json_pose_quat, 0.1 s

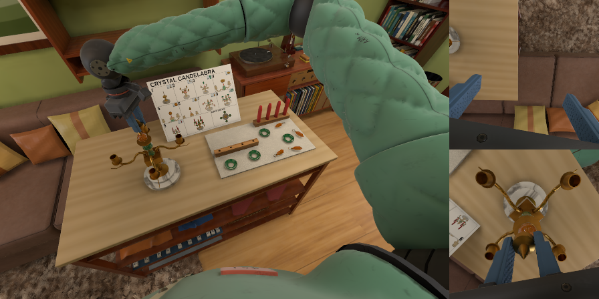R 614 155 307, 0 -1 -100, -96 29 0, 26. L 538 599 556, 0 0 -100, 0 100 0, 110. Base. Head -9 50. Camera 137 -62 706, 63 -8 -78, -16 -99 -3
{"right": {"position": [0.614, 0.155, 0.307], "rotation": [0.004, 0.598, -0.802, 0.001], "gripper": 0.026}, "left": {"position": [0.538, 0.599, 0.556], "rotation": [0.001, 0.001, -1.000, 0.000], "gripper": 0.110}, "base": [0.000, 0.000, 0.000], "head": [-0.163, 0.875]}

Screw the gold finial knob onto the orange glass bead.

{"right": {"position": [0.613, 0.166, 0.311], "rotation": [0.002, 0.598, -0.801, 0.001], "gripper": 0.000}, "left": {"position": [0.537, 0.600, 0.557], "rotation": [0.001, 0.002, -1.000, 0.000]}, "base": [0.000, 0.000, 0.001]}
